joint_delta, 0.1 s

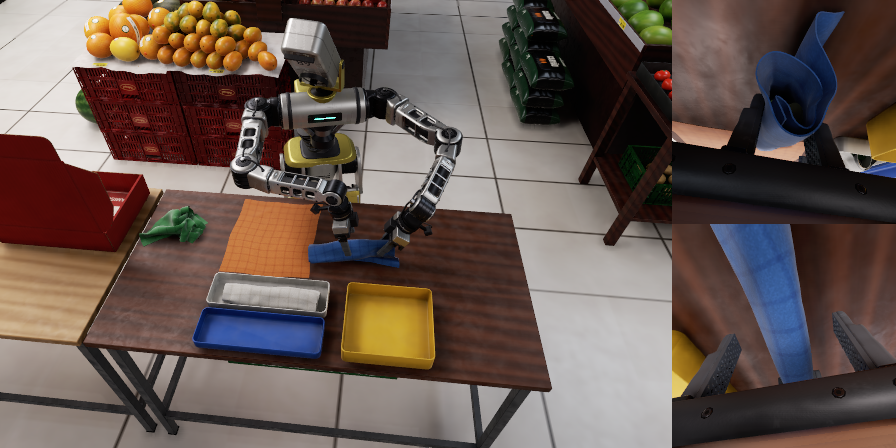R joints 87 14 -87 79 -91 79 -9, 495 23 80, 5 22 -98, -96 27 1, 90. L joints 89 35 -98 71 -58 72 103, 523 124 63, -12 -49 -86, 96 -27 2, 36. Torso joints 339. Base. Camera 1439 -166 1159, -68 11 -72, 15 99 0

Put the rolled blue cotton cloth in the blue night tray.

R476485487481481476496500 L500500500500500500500490 B500500500
